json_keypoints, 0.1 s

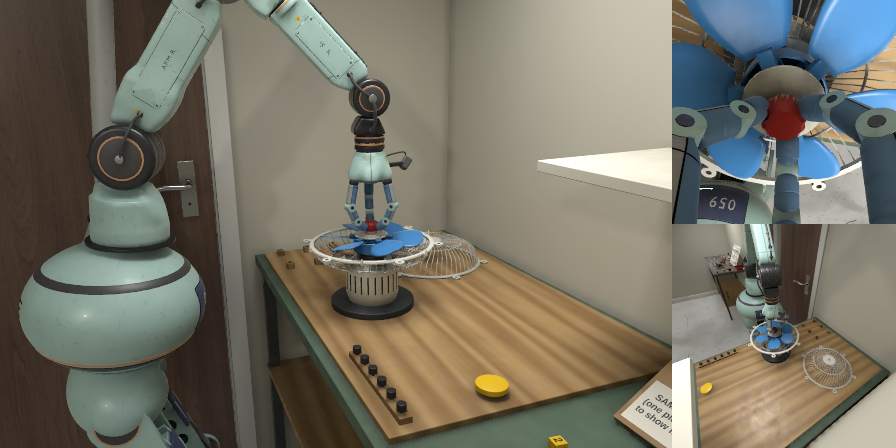R 436 -94 190, 0 0 -100, -33 -94 0, 23, tips 0 -20 146, 18 9 146, -14 12 145. Base. Camera 18 -1115 494, 31 91 -27, 94 -33 -3
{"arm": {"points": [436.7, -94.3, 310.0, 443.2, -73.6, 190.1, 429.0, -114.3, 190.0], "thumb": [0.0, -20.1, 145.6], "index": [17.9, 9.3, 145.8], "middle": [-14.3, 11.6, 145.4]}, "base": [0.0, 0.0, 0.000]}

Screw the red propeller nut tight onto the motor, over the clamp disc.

{"arm": {"points": [438.1, -94.0, 311.1, 444.0, -81.1, 191.1, 432.9, -107.0, 191.1], "thumb": [0.0, 7.4, 129.8], "index": [-18.0, -5.9, 119.8], "middle": [11.7, -13.9, 121.8]}}
